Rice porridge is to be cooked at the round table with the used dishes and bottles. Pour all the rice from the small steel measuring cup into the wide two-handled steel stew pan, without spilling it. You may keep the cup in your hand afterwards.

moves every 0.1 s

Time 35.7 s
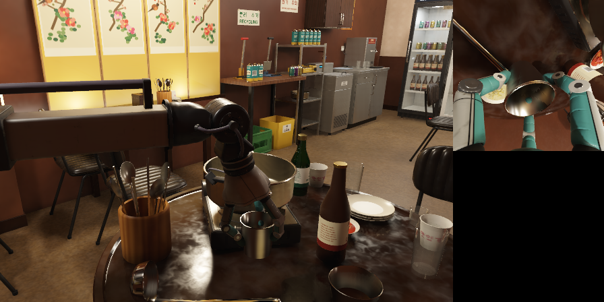C518 R517591402528596510590471532054t500461646i527518645m472517645e477532388

R500504500e500504500
R500511500e500511500
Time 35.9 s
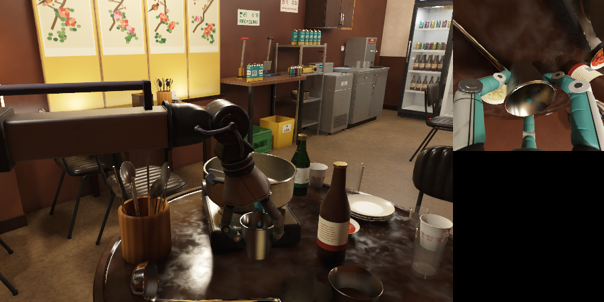C518 R517592402528596510590471532054t500461646i527518645m472517645e477533388

R500519500e500518500
R500525500e501522500
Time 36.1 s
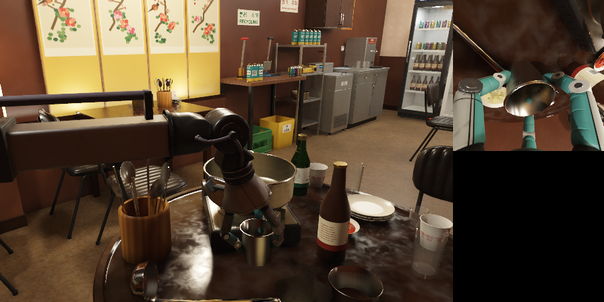C518 R517597402528596510590471532054t500461646i527518645m472517645e477537388

R500529500e503523501
R500528500e502522501
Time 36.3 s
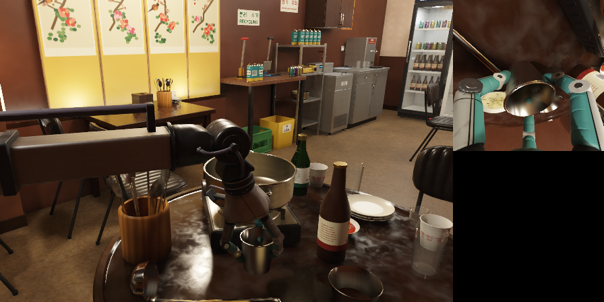C518 R517602402527596510590472532054t500461646i527518645m472517645e477542388

R500527500e501522500
R500527500e500522500
